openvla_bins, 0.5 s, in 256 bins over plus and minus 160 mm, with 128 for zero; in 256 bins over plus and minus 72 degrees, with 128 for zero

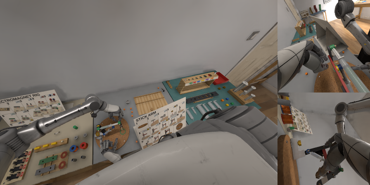R -210 324 648, -20 -63 75, -70 -45 -55, 73, tips 9 -10 133, 17 112 134, 6 47 80, -11 43 71. L -158 202 686, 8 82 57, -96 22 -17, 11, tips 16 -37 134, 24 -64 136, 7 -64 135, -11 -65 131. Base. Head -24 52. Camera 827, 0 -61 -79

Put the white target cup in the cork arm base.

148 115 89 127 123 117 147 130 137 128 127 119 129 128 128 128 128 128 128 128 128 128 128 128 128 26 128 128 128 128 128 128 128 128 128 128 128 128 128 128 128 128 128
